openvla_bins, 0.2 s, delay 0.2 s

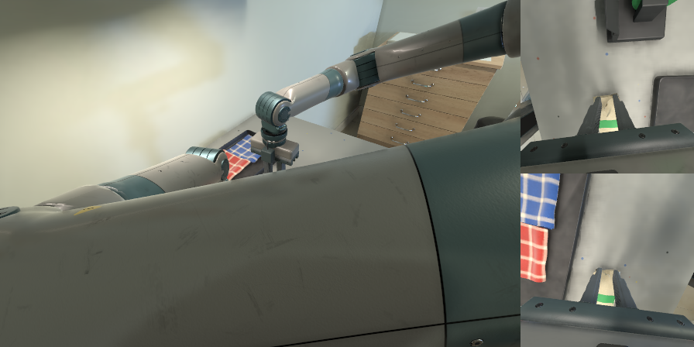R 46 34 783, 5 74 67, 84 33 -42, 27. L -88 179 634, 5 74 67, -84 -34 43, 27. Base. Camera 1378, -5 -74 -67

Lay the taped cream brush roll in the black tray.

128 132 132 128 128 128 53 129 131 132 128 128 128 55 128 128 128
